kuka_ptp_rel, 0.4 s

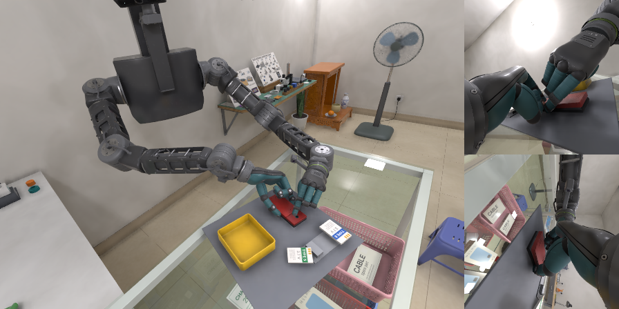R joints 64 0 -68 60 55 -35 -62, 695 166 15, 76 10 -64, -13 99 0, 26, tips 14 18 124, 16 75 125, 6 44 69, -10 40 61. L joints 44 28 -31 57 126 -47 -71, 727 180 21, 33 -71 -62, -55 39 -74, 0, tips 22 -44 80, 17 -52 126, 6 -44 74, -10 -40 66. Torso joints 338. Base. Camera 1049 -111 475, -79 31 -53, 42 90 -10

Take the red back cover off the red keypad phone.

R: PTP_REL {A1 0.31, A2 0.10, A3 0.15, A4 0.50, A5 -0.14, A6 -0.55, A7 0.45}
R: GRIP(10.9)
R: SET_thumb({thumb_x 1.3, thumb_y 0.7, thumb_z 0.2})
R: SET_middle({middle_x 0.0, middle_y 0.1, middle_z -4.7})
R: SET_ring({ring_x 0.0, ring_y 1.3, ring_z -3.8})
L: PTP_REL {A1 -0.09, A2 0.07, A3 0.00, A4 0.12, A5 0.01, A6 0.03, A7 0.04}
L: GRIP(0.5)
L: SET_index({index_x 0.6, index_y 2.3, index_z 0.1})
